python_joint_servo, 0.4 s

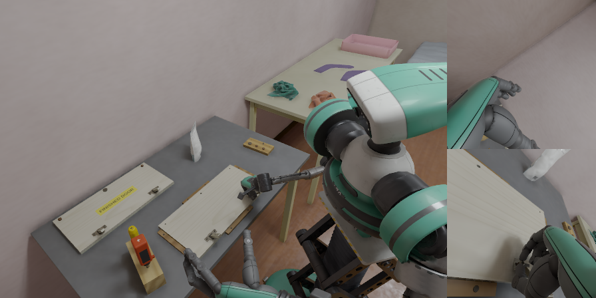R joints -27 13 -1 129 -31 -97 72, 258 -357 24, -13 -11 -99, 32 -95 6, 1, tips 18 34 107, 19 55 108, 6 44 72, -10 40 65, -21 39 58. L joints 25 26 13 121 79 -61 69, 488 174 507, 14 -99 8, -99 -14 1, 96, tips 15 12 123, 21 -106 124, 4 -106 125, -13 -107 122, -28 -104 102. Torso joints 333. Base. Camera 530 468 970, -15 -77 -61, -98 21 -3
right.servo_j([-0.468, 0.226, -0.011, 2.246, -0.534, -1.689, 1.250])
right.gripper.move(0.001)
right.move_thumb(0.018, 0.034, 0.107)
right.move_index(0.019, 0.055, 0.108)
right.move_middle(0.006, 0.044, 0.072)
right.move_ring(-0.010, 0.040, 0.065)
right.move_little(-0.021, 0.039, 0.058)
left.servo_j([0.431, 0.446, 0.220, 2.110, 1.380, -1.062, 1.199])
left.gripper.move(0.096)
left.move_thumb(0.015, 0.012, 0.123)
left.move_index(0.021, -0.106, 0.124)
left.move_middle(0.004, -0.106, 0.125)
left.move_ring(-0.013, -0.107, 0.122)
left.move_little(-0.028, -0.104, 0.102)
torso.move(0.333)
base.move(0.000, 0.000, 0.000)

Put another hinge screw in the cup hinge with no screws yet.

right.servo_j([-0.469, 0.225, -0.012, 2.237, -0.536, -1.682, 1.255])
right.gripper.move(0.000)
right.move_thumb(0.018, 0.034, 0.106)
right.move_middle(0.006, 0.044, 0.073)
right.move_little(-0.021, 0.039, 0.059)
